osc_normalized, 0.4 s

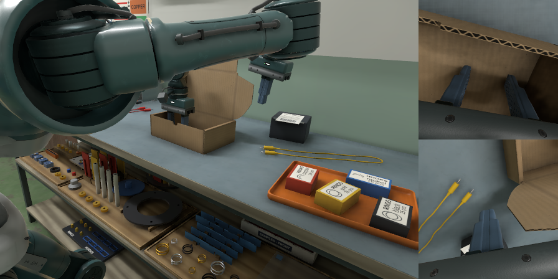R 593 -191 156, 6 17 -98, 0 99 17, 0. L 494 63 15, 1 0 -100, -1 100 0, 50. Base. Camera -111 -560 307, 73 59 -34, 64 -77 4

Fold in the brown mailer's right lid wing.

[0.064, 0.236, 0.021, 0.022, 0.057, 0.009, 1.00, 0.000, 0.000, 0.000, 0.000, 0.000, 0.000, 0.09, 0.000, 0.000, 0.000]
